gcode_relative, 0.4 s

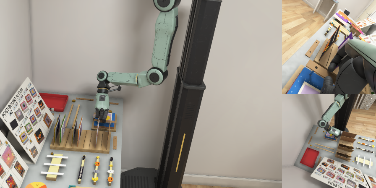R 340 19 55, -3 13 -99, 3 99 12, 6, tips 22 38 129, 24 71 131, 8 54 76, -14 51 68. Base. Camera 326 1595 1071, -10 -88 -46, -99 5 12

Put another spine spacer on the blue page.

G91 G1 X-0.5 Y-4.6 Z-2.1 A0.0 B0.0 C-1.3 S0.0
